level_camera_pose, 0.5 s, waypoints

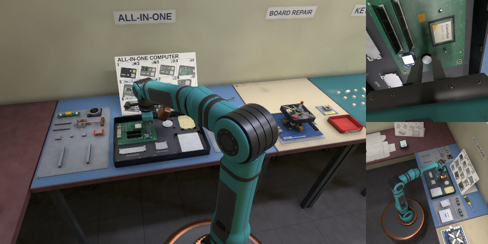R -144 761 832, 0 100 0, -21 0 98, 20. Camera 786, 2 65 76, 100 -3 0
R464690458500600500479500598020

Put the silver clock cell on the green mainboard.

R464689458500600500479500598026
